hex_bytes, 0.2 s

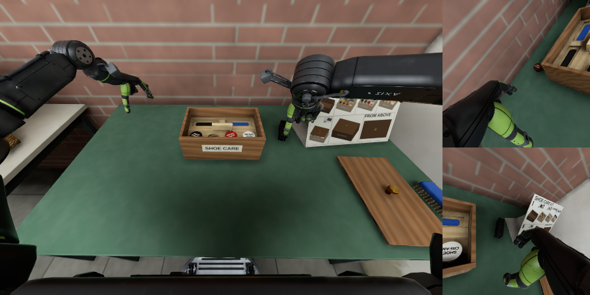R 235 322 380, 2 100 0, 64 -1 77, 65, tips 15 7 124, 24 87 125, 6 87 125, -10 40 66, -21 39 60. L -330 330 528, 0 100 0, -42 0 -91, 96, tips 15 12 123, 24 -106 124, 6 -106 125, -10 -40 67, -21 -39 60. Base. Head 0 49. Camera 530, 0 75 66, 100 0 0

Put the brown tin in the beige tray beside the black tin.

8067FA7FD80080080051B8008008008008008008008008008008008008008008007F8805802800800800000800800800800800800800800800800800800800800800800801778800800
